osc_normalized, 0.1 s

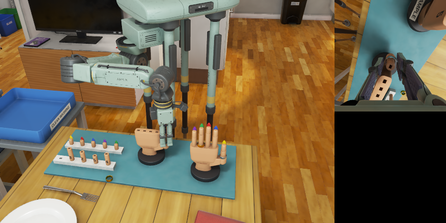R 297 459 914, -1 0 -100, 29 96 0, 33. Base. Camera 683 1257 1622, -37 -74 -55, -88 47 -3

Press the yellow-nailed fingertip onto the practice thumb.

[0.000, 0.000, 0.028, 0.000, 0.000, 0.000, 0.36, 0.000, 0.000, 0.000]
